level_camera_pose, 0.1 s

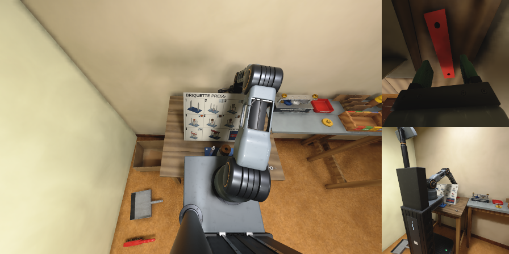R 282 722 588, -1 100 0, -23 0 97, 59. Base. Head 0 62. Camera 1593, 0 88 47, 100 0 0
R571680397499600500477500597059 B500500500 E500500

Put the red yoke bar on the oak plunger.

R571686397500600500477500597056 E500499
